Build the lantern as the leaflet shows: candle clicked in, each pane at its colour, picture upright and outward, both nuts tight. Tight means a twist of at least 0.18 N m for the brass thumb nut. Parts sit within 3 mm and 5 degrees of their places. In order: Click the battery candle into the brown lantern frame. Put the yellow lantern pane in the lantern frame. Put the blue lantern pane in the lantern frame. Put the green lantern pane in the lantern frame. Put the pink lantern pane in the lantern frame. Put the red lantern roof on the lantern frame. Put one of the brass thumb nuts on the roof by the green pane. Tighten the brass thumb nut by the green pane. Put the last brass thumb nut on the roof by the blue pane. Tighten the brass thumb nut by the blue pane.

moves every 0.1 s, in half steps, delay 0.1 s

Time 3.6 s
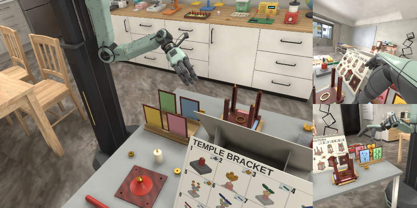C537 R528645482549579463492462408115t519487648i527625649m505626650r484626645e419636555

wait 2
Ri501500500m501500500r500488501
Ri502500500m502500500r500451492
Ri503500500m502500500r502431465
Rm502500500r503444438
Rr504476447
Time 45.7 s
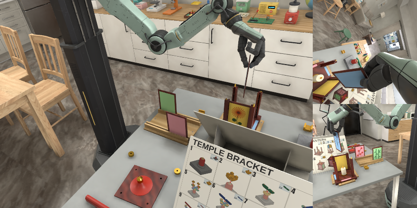C537 R586624459483587454592497461000t519547648i530565649m508566650r486552567e497611524

R551524493497524497500
R532520495499516499500
R517514497499510499500
R506508497499506499500
hold
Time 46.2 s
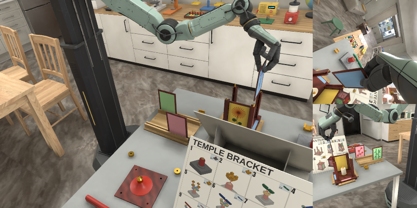C537 R596628458475586456583496445000t519547648i530565649m508566650r487552567e505603525

R500500500
hold
hold
hold
R499510501500498500500
R499518501500496500500
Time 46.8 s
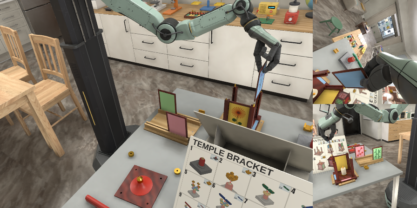C537 R596630458476586456584495446000t519547648i530565649m508566650r487552567e504604525

R499518501
R500514500500498500500
R500510500
R500506500500498500500
hold
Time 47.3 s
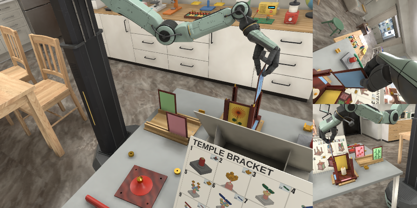C537 R596633458477586455585495447000t519547648i530565649m508566650r486552567e503605525

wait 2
R499502501
R499504501
R500508500
R500508500
R500508500
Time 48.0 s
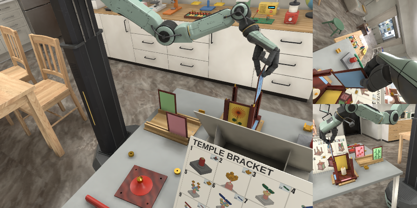C537 R595634458477586455585495447000t519547648i530565649m508566650r486552567e503606525

R500508500
R500508500
R500508500
R500506500
hold
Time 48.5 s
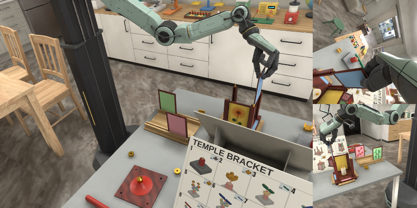C537 R596637458477586455585495447000t519547648i530565649m508566650r486552567e502606525

hold
hold
R500522500
R500548500
R497570500
